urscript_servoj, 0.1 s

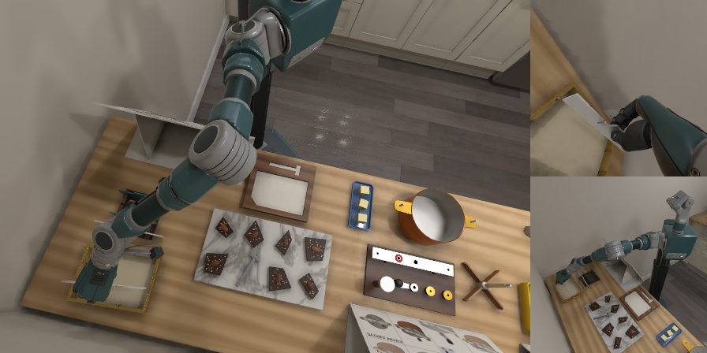R joints 110 42 117 77 -53 -25 -120, 254 -816 107, -28 -36 -89, 66 -74 9, 0, tips 15 40 124, 25 52 125, 6 55 125, -10 42 56, -22 42 51. Torso joints 757. Base. Camera 491 -525 935, -23 28 -93, 64 76 7
servoj([1.9248, 0.7390, 2.0414, 1.3427, -0.9219, -0.4350, -2.0955])
rq_move(255)
set_thumb([0.015, 0.040, 0.124])
set_index([0.025, 0.052, 0.125])
set_middle([0.006, 0.055, 0.125])
set_ring([-0.010, 0.042, 0.056])
set_little([-0.022, 0.042, 0.051])
set_torso([0.757])
set_base([0.000, 0.000, 0.0000])

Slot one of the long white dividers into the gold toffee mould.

servoj([1.8507, 0.7543, 2.0869, 1.3088, -0.8525, -0.4361, -2.1249])
set_thumb([0.017, 0.058, 0.118])
set_index([0.021, 0.042, 0.121])
set_middle([0.006, 0.047, 0.121])
set_ring([-0.011, 0.043, 0.056])
set_little([-0.022, 0.042, 0.050])
set_base([0.000, 0.000, -0.0001])
